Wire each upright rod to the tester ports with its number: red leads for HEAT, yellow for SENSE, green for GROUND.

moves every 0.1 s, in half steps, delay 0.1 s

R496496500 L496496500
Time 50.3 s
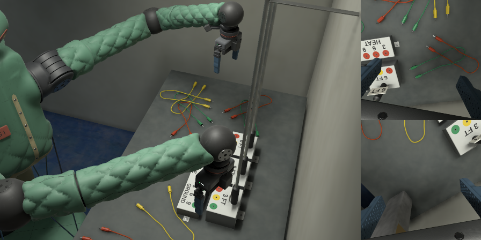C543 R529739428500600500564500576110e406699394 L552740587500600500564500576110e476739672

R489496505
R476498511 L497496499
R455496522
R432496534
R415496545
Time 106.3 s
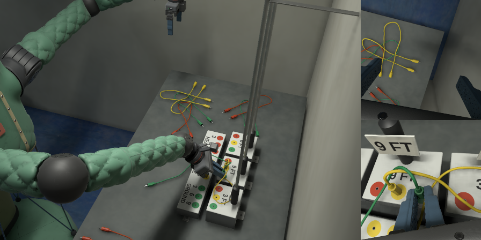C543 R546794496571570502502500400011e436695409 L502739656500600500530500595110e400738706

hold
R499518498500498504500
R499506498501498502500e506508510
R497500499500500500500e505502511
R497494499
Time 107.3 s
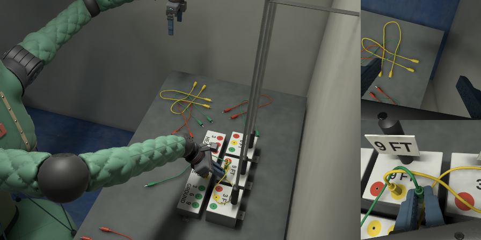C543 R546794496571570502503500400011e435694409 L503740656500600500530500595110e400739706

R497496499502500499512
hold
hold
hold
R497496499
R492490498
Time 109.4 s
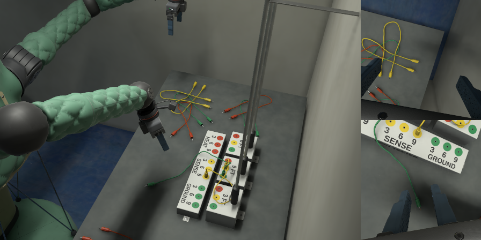C543 R489765504531594483529474408030e416657414 L503740656500600500530500595110e400738706

R416488518488486536500
R440502510488486536500
R477524498488486536500
R511546488489486535500
R535564480492486536500
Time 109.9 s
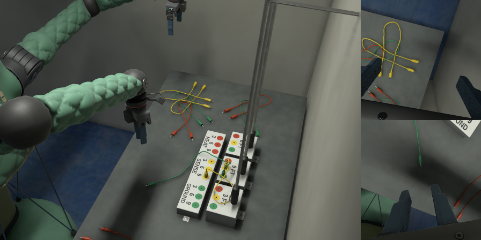C543 R475767507502597474549476416030e423663418 L502740656500600500530500595110e400738706

R544572476494486535500
R536580479495486537500
R522580486495486537500e560592538
R509572492496488531500e551582539
R502560499497490525500e540572533
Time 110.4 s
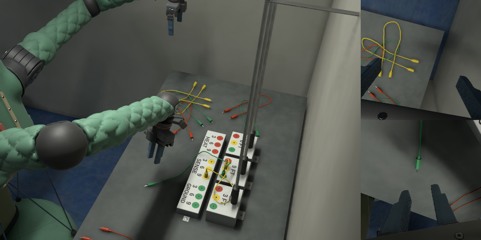C543 R484788502473591468565492424030e437686424 L503740656500600500530500595110e400739706

R499542498499494517500
R498528497500496512500
R498510497
hold
hold
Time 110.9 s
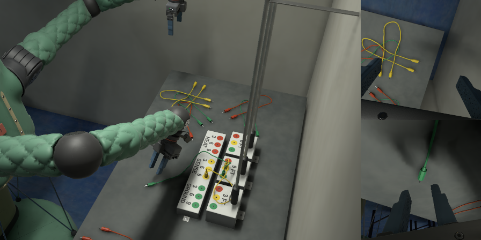C543 R485797502463587466569500427030e441693426 L503740656500600500530500595110e400739706

R496500498500504500500
R495506496499510503500
R494514490498518504500
R491522487497526507500
R490528485495532508500
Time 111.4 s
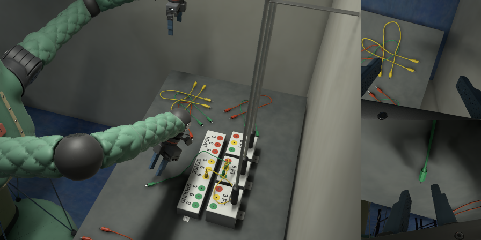C543 R484800501458585469561501421030e441696424 L503740656500600500530500595110e400739706

R490530485494534509500
R490528488494532509500
R491528489494528509500
R493522493495520508500e512530511
R493516497498512504500
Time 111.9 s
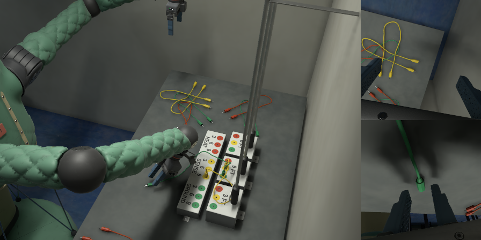C543 R482808498443580479536500407030e443704422 L503740656500600500530500595110e400739706

R496510498
R497506499
hold
hold
R499498498500500500470
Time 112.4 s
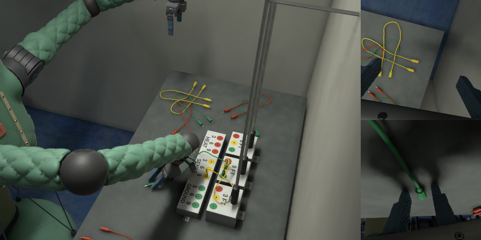C543 R481811498442579480532500405030e443705422 L503740656500600500530500595110e400739706

hold
hold
R497496499
hold
hold
hold
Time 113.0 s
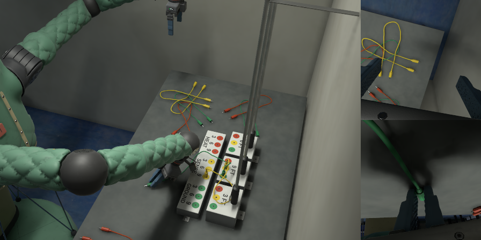C543 R481811498442579480532500405011e443705422 L503740656500600500530500595110e400739706

R497490499
R497480499501500497500
R497464499500500493500
R498452497500502486500
R500446496499502477500
R500442493499502469500
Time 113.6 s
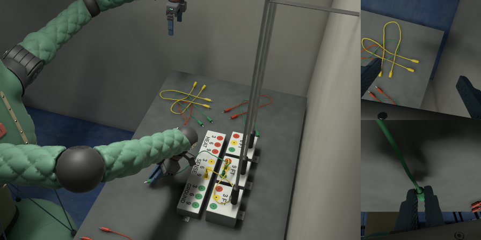C543 R482803497448583480532497405011e439695419 L503740656500600500530500595110e400739706

R503444491502504466500
R508448483502504463500e465438479
R514452477503504460500
R514456474504504462500
R514456474504504462500
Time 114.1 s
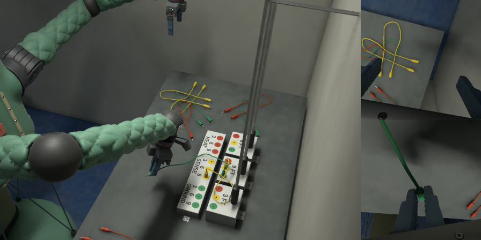C543 R484789493479596483526488404011e428677410 L503740656500600500530500595110e400739706

R514458474504504462500
R514458474506504461500
R513458472506506461500
R513460472507506462500
R516460473507504462500e462464482
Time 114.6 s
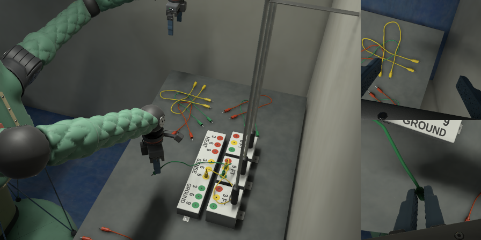C543 R489779486514598487516485402011e414663401 L503740656500600500530500595110e400739706

R518470469507504462500e466472481
R519480466508504461500e472482478
R520494461510504463500e481510462
R523502459510504463500e491548437
R523510459511504462500e497564433
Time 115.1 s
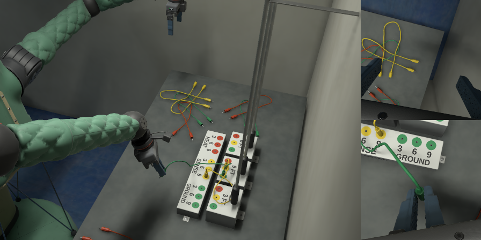C543 R494774477547588493508488401011e405662389 L502740656500600500530500595110e400739706

R524512463511502462500
R525520472511502462500
R525530479511502465500
R522534486509502470500
R520532490508500478500e521592465
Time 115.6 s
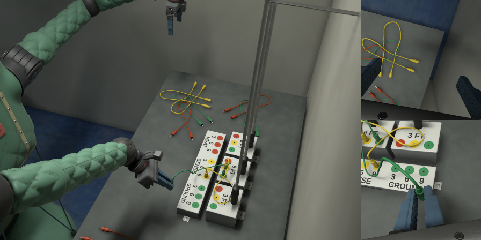C543 R502780470573568500503497400011e405682374 L502740656500600500530500595110e400739706

R515526493504500488500e518580472
R507514496503500493500e513558482
R502506496e510534494
hold
hold
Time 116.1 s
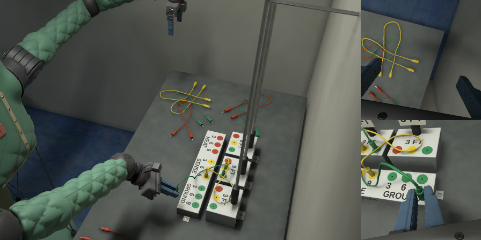C543 R505786468579562502502500400011e406694369 L503740656500600500530500595110e400739706

hold
hold
hold
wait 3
R511502498
R523508499
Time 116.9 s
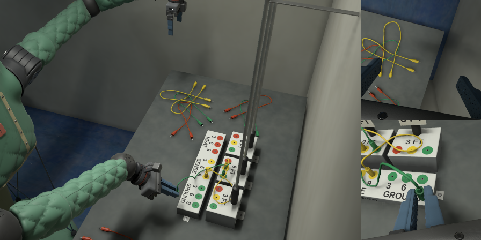C543 R505786469579562502503500400011e407694369 L503740656500600500530500595110e400739706

R533514500499500498500e528516522
R539518501e532518524
R542518499e531520523
R540518500e530518524
R533516500e527522520
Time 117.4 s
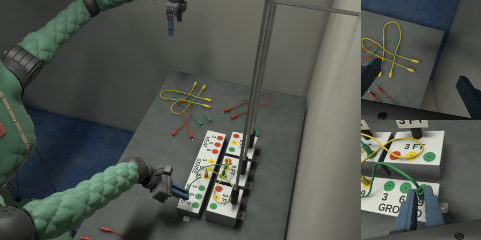C543 R517792469579561502503500400011e413698374 L503740656500600500530500595110e400739706

R526516500499500498500e525524517
R513512499
R502510499
R499506498
R497508499
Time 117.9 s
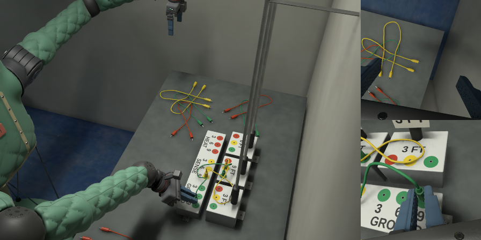C543 R521795469579561501503499400011e415702375 L503740656500600500530500595110e400739706

R497510499
R497510499
R497512499501500502500
R499514498e513506513
R499516498499500503500e515504516
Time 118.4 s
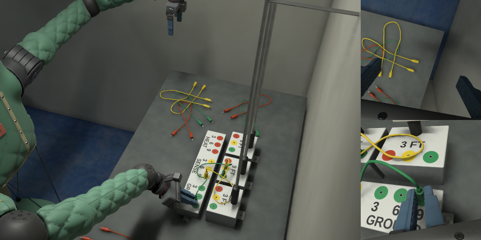C543 R521799469579561502503499400011e416704375 L503740656500600500530500595110e400739706

R499516498499500506500
R499522498
R499528498500500507500
R499530498
hold
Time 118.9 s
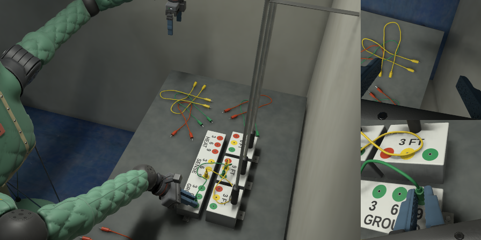C543 R521800469579562501502499400012e417705376 L502740656500600500530500595110e400738706

hold
hold
R499516498499500506500
R499506498499500503500
R499498498e505496508
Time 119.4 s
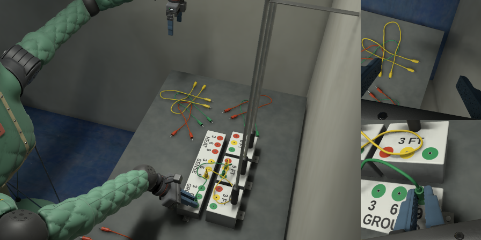C543 R521800469579562501502499400011e417705375 L503740656500600500530500595110e400738706

R497494499500500500500e505494508
hold
hold
hold
hold
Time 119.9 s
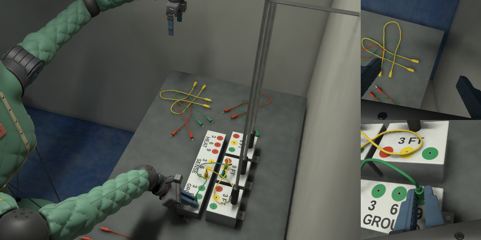C543 R521800469578562501502499400011e417704376 L503740656500600500530500595110e400739706

hold
R499496498500500500512
hold
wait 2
R494496499
R487490499
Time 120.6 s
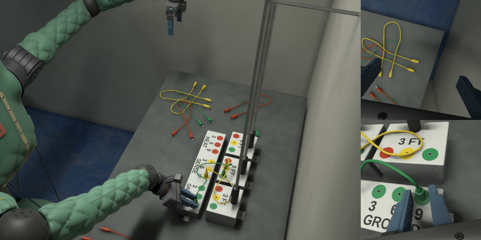C543 R521800469578562501502499400023e417704376 L503740656500600500530500595110e400739706

R476478499
R463466498e487482491
R451454498501500502500e480466491
R441440497502500506500e470448491
R435426499504500514500e460430493
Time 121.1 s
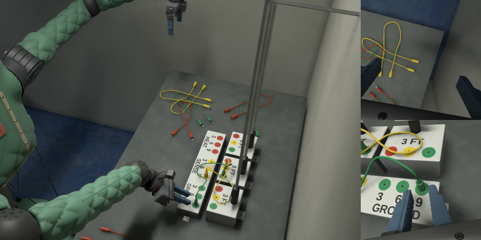C543 R512792469578563501502499400023e410695372 L503740656500600500530500595110e400739706

R435414499506502520500e454416499
R437412498507502526507e450410504
R435416499506502532500
R430430498508502535500
R419448500508504535500
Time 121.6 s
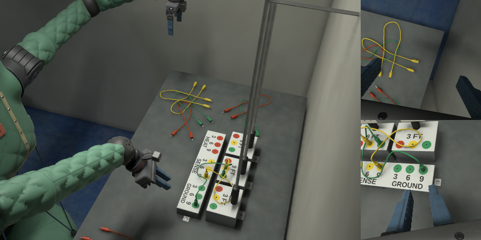C543 R495770469562578504500505400030e394673370 L502740656500600500530500595110e400739706

R406462498507504536500e461464494
R396474500507504536500e464474492
R388482500507504536500e467488486
R388486500507504536500e472498482
R396492493504504536500
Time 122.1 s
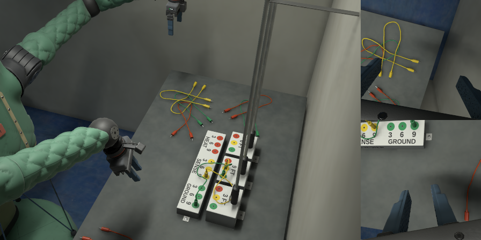C543 R468762469534594508494511401030e381667365 L502740656500600500530500595110e400739706

R405500482504504536500
R416512466505506537500
R432526449504506536500e481536467
R443540434502504537500e485542465
R452548421502504537500e486552464
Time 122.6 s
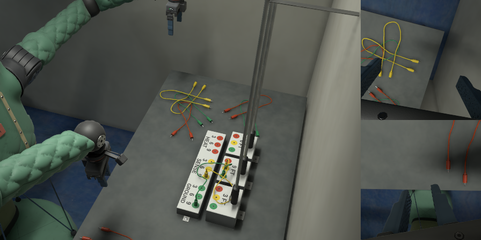C543 R444767458499599511485511402030e372674355 L503740656500600500530500595110e400739706

R460556416502506537500e489554464
R469558425501506535500e501548476
R472564442498504534500
R479570456498504534500
R487570473499504532500e552556503
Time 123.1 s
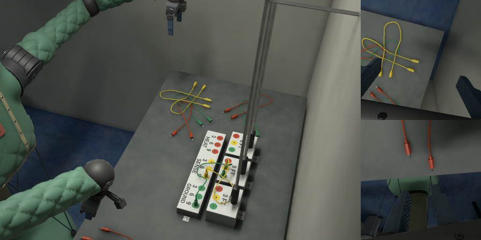C543 R437782441470595512478506403030e372687348 L502740656500600500530500595110e400739706

R493564485497504525500e552568500
R497550495499502520500e547556503
R496534498499502513500
R497516499499500506500
hold
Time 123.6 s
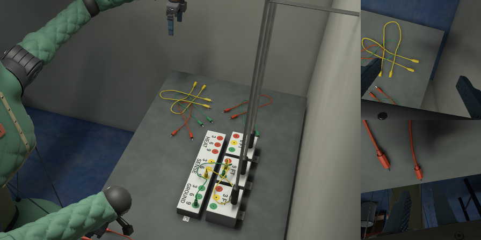C543 R436797438452587513475500403030e381698349 L503740656500600500530500595110e400739706

hold
hold
hold
hold
R496504500502500503500
R492512503504500509500
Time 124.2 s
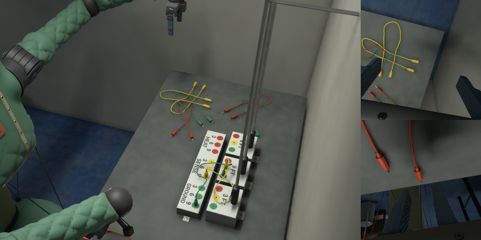C543 R436797439452587512475500403030e381699349 L503740656500600500530500595110e400739706

R488522503504500517500
R483530504504500521500
R482538505506500525500e534556504
R483540504507500522500e527574497
R485534503505500516500e524562501
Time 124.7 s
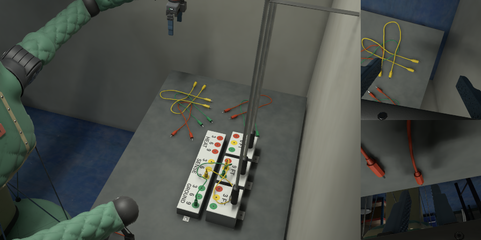C543 R432805440437576516475500403030e387711349 L503740656500600500530500595110e400739706

R491522501502502511500e520530506
R494514502502500506500
R496508500
R497502499500500500500
hold
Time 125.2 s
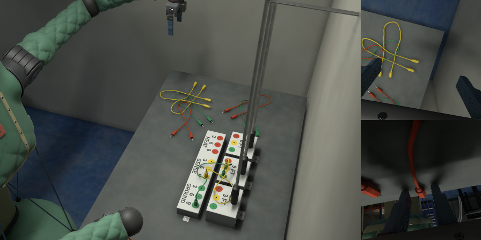C543 R431811440431570518475500403030e389715349 L503740656500600500530500595110e400739706

hold
R499498498500500500470
hold
hold
hold
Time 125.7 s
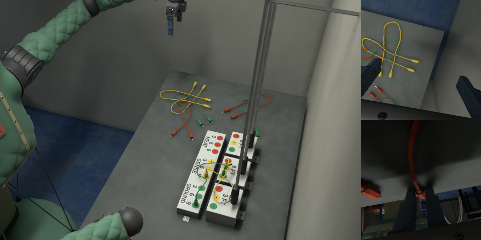C543 R431811440431570518475500403011e390715349 L503740656500600500530500595110e400739706

hold
hold
R497488499
R497478499
R499462498
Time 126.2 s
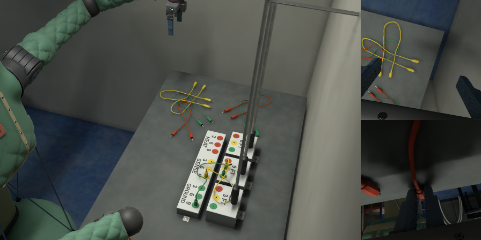C543 R431809440431570518475500403011e389714349 L503740656500600500530500595110e400739706

R499446498
R497430499
R496422500e489464502
R502422506501500497500e495460508
R508424516498500494500
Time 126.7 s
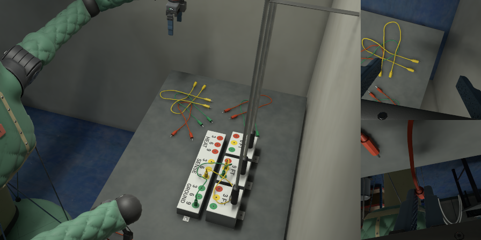C543 R431791441432571518475500403011e384705348 L502740656500600500530500595110e400739706

R518430531495500489500
R526438548494500483500
R536442567492500477500
R541448578493500474500e548446552
R544448583493502474500e551442560
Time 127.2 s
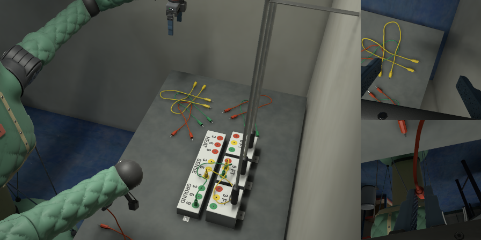C543 R440774456445583513475498403011e390692357 L503740656500600500530500595110e400739706

R547448584492502472500e551444565
R547450584492500472500e550446567
R546450582492500472500e547448570
R546450582493500471500e542448573
R544450583493502471500
